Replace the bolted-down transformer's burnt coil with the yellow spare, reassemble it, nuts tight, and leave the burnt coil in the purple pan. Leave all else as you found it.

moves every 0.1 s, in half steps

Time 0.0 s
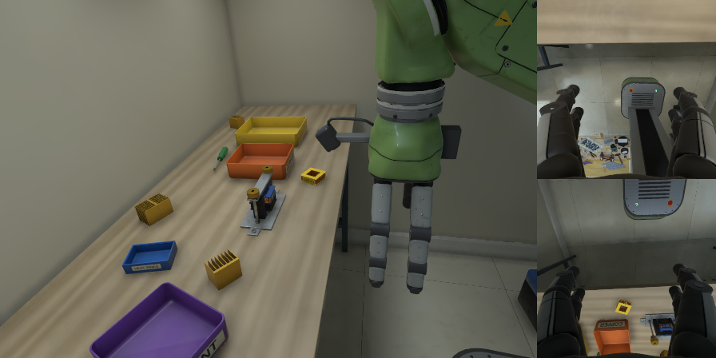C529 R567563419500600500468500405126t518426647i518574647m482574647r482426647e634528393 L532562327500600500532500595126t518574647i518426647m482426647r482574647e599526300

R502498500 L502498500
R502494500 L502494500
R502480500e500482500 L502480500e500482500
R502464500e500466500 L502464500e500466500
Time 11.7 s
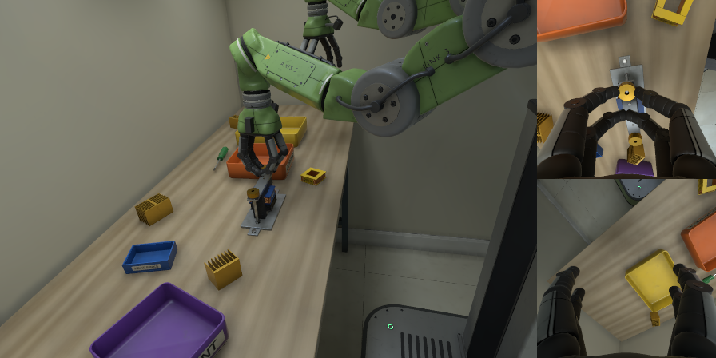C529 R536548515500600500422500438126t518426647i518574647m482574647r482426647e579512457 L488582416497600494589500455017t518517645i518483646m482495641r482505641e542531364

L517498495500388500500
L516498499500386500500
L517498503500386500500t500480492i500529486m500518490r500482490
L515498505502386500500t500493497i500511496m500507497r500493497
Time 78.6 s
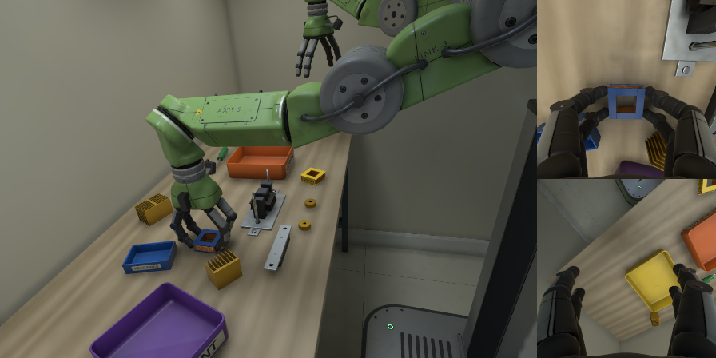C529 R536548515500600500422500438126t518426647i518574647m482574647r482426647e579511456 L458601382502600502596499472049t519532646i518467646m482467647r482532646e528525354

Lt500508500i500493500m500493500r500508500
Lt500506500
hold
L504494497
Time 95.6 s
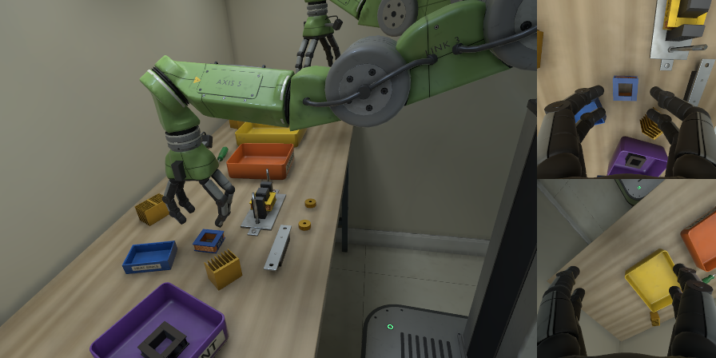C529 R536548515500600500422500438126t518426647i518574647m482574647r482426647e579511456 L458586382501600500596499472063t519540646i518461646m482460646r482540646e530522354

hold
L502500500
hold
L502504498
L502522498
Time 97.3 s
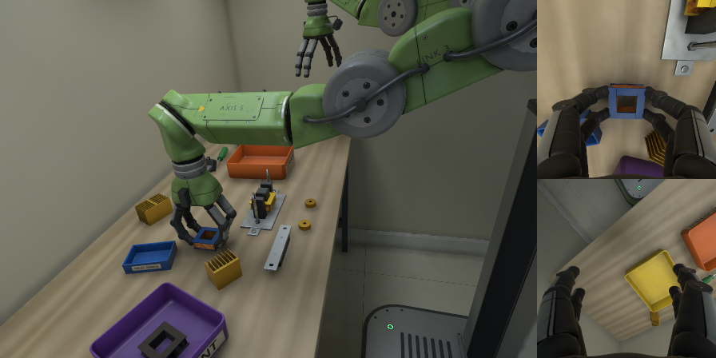C529 R536548515500600500422500438126t518426647i518574647m482574647r482426647e579511456 L458598382500600500596500472044t519530646i518470646m482470646r482530646e529526354

L509430506
L519410513
L536410528
L553424543
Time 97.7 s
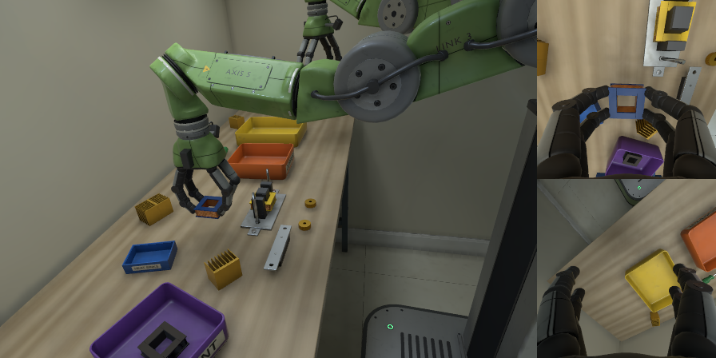C529 R536548515500600500422500438126t518426647i518574647m482574647r482426647e579511456 L462582385500600500596500472044t519530646i518470646m482470646r482530646e533521354

L568454559
L578480567
L580494568
L573498564
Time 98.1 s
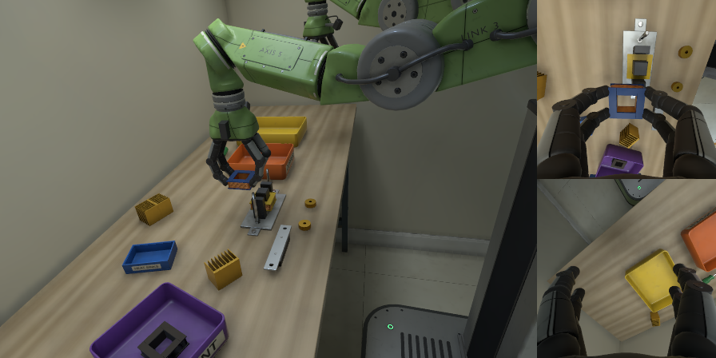C529 R536548515500600500422500438126t518426647i518574647m482574647r482426647e579511456 L480576401500600500596500472044t519530646i518470646m482470646r482530646e542519356

L556498549
L538498531
L519500515
L507500503
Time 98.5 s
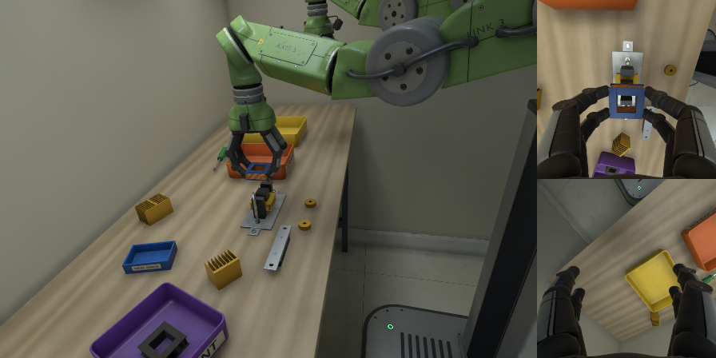C529 R536548515500600500422500438126t518426647i518574647m482574647r482426647e579511456 L487576407500600500596500472044t519530646i518470646m482470646r482530646e545518357

hold
hold
L501518496502500498500
L501538496504500497500
L502542498504500499500
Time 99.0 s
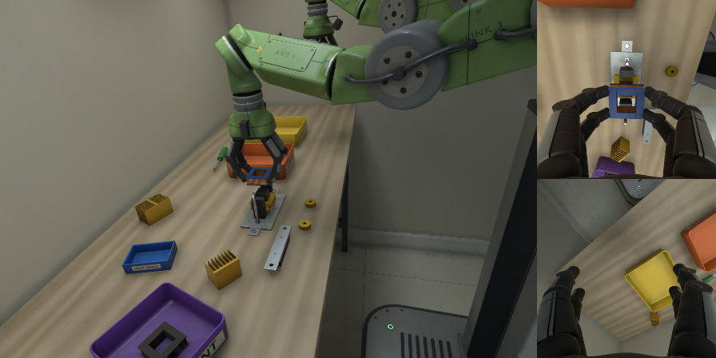C529 R536548515500600500422500438126t518426647i518574647m482574647r482426647e579511456 L487580407502600501596499472044t519530646i518470646m482470646r482530646e545520357

L502534498t500484496i500524493m500524493r500476493
L500530498t500495499i500508499m500508499r500492499
L500528500t500501500i500499500m500499500r500501500
L502526498t500501500i500499500m500499500r500501500
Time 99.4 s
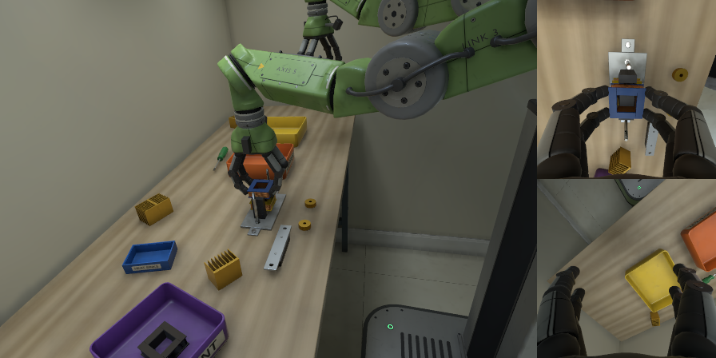C529 R536548515500600500422500438126t518426647i518574647m482574647r482426647e579511456 L486588407501600502596499472046t519531646i518469646m482469646r482531646e545523356

L504522497t500502500i500499500m500499500r500501500
L502512498t500502500i500498500m500498500r500502500
Lt500506500i500494500m500494500r500506500
Lt500507500i500492500m500492500r500508500
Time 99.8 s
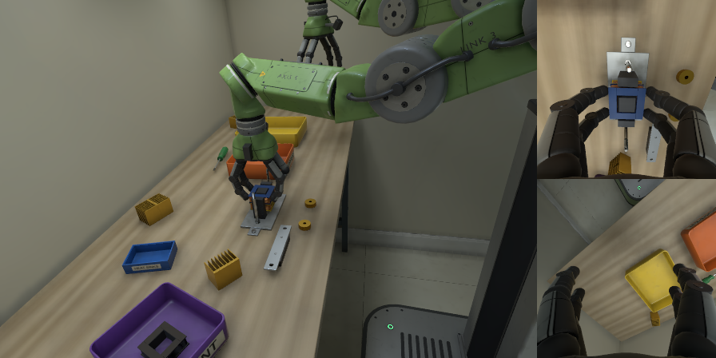C529 R536548515500600500422500438126t518426647i518574647m482574647r482426647e579511456 L486591407501600502596499472052t519535646i518466646m482466646r482534646e545524356

Lt500505500m500494500r500506500
hold
L502494498
L502474498
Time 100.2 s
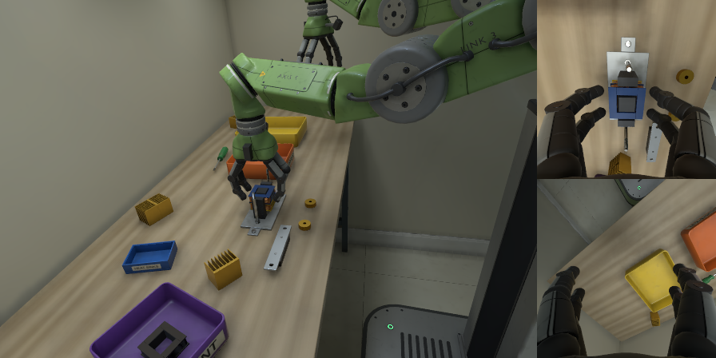C529 R536548515500600500422500438126t518426647i518574647m482574647r482426647e579511456 L486591407501600502596499472063t519539646i518460646m482461646r482540646e545524356

L502452491t500497500i500503500m500503500r500497500
L510434466t500492500i500508500m500508500r500492500
L516430434t500497500i500504500m500504500r500496500
L520454403498500500500t500489498i500517497m500517497r500483497
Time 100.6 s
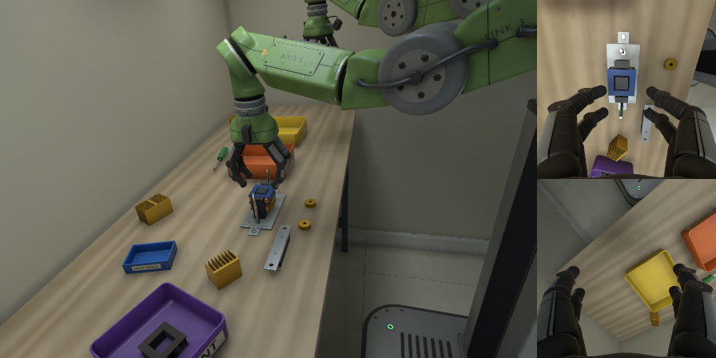C529 R536548515500600499422500438126t518426647i518574647m482574647r482426647e579511456 L488578400501600502596500472053t519534646i518465646m482466646r482535646e549520352

L525486383t500497500i500503500m500503500r500497500
L525518385496500501500t500496501i500504501m500503501r500497501
Re498498500 L522540398t500494500i500509499m500509499r500491499e553524466
L515550428t500484496i500524493m500524493r500476493
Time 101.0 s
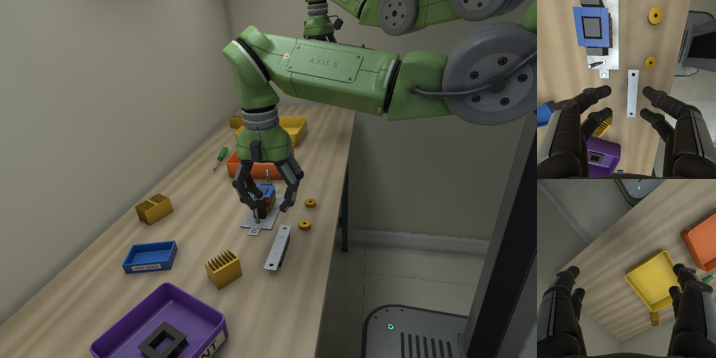C529 R536548515500600500422500438126t518426647i518574647m482574647r482426647e579511456 L493580376500600501596500472040t519528646i518472646m482472646r482528646e562522341

L509544460t500501500i500499500m500499500r500501500
L505526483i500491502
Lm500485504
Lt500503501
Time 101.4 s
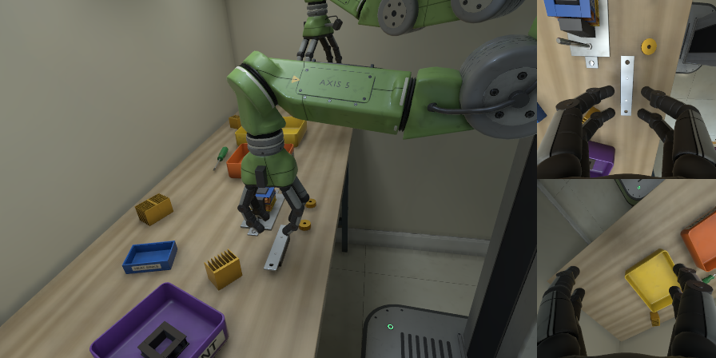C529 R536548515500600500422500438126t518426647i518574647m482574647r482426647e579511456 L494587371500600500596500472039t519528646i518474646m482474646r482526646e565525340

hold
L502502498e500490500
L502522498
L502544498
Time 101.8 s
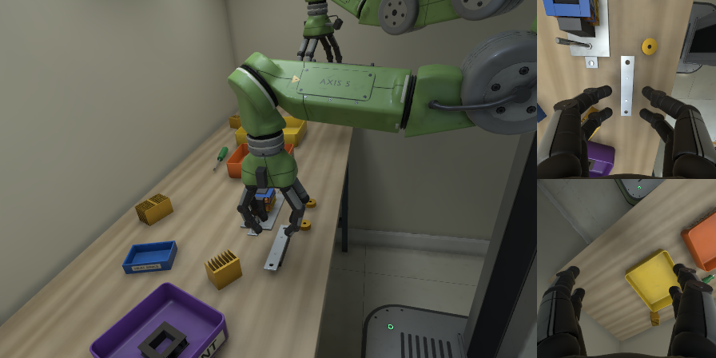C529 R536548515500600500422500438126t518426647i518574647m482574647r482426647e579510456 L494588371500600500596500472041t519529647i518472646m482471647r482528646e565524340

L500552498
L500550498t500497500i500502500m500503500r500498500
L502538500t500492500i500508500m500509500r500492500
L504526499t500488500i500511500m500512500r500489500
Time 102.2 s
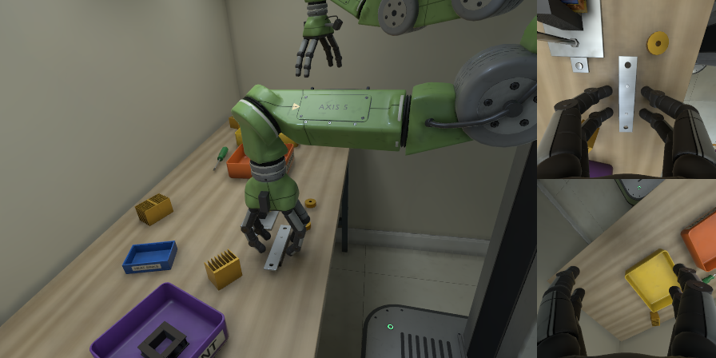C529 R536548515500600500422500438126t518426647i518574647m482574647r482426647e579511456 L494599371501600500596500472036t519526647i518474646m482474647r482526646e564527340

L502512498t500489500i500511500m500512500r500489500
Lt500496499i500505499m500506498r500495499
Lt500489495i500516494m500517493r500485494
Lt500480489i500529485m500530484r500471485
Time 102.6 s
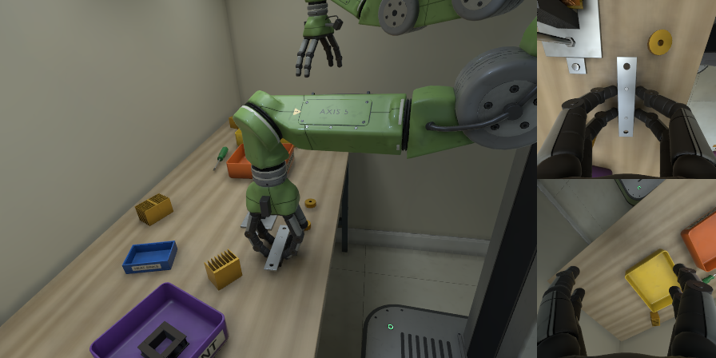C529 R536548515500600500422500438126t518426647i518574647m482574647r482426647e579511456 L494601371500600500596500472022t519519646i518481646m482481646r482519646e564528340

L502496500t500474487i500536480m500536480r500465481
L502478500t500476488i500535481
L500454500
L500426500r500467482
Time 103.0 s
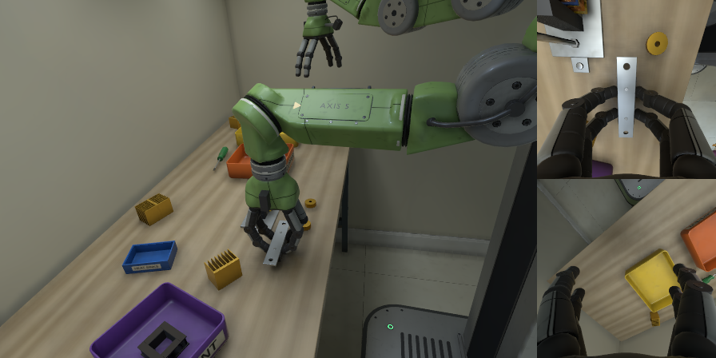C529 R536548515500600500422500438126t518426647i518574647m482574647r482426647e579511456 L494596371500600500596500472019t519517645i518482646m482482646r482518645e564526340

L501406506
L494406532
L487422561
L482454587
